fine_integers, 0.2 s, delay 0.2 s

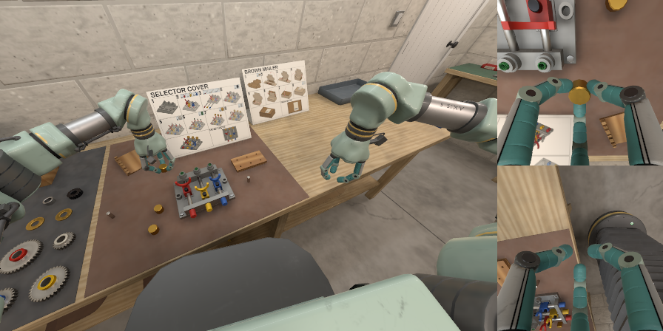R 371 -344 991, 0 0 -100, -88 47 0, 24, tips 0 -20 147, 17 10 147, -17 10 147. L 588 205 922, 0 1 -100, -68 74 1, 23, tips 0 19 146, 17 -10 146, -17 -10 146. Base. Head -12 46. Camera 105 -18 1377, 67 -15 -72, -21 -98 0
37072,-34415,99086,-16164,26914,4,2390,0,-2006,14686,1735,1026,14704,-1710,966,14700,58830,20548,92222,-11379,29253,103,2256,0,1867,14603,1728,-950,14623,-1654,-1023,14564,0,0,0,-2151,8061

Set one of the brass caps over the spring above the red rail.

37050,-34447,99084,-16161,26908,9,2419,0,-2041,14685,1739,1040,14700,-1725,965,14697,57389,14576,91620,-11387,29296,70,799,0,-196,13522,-894,619,12926,781,324,12992,10,-3,0,-2148,8061
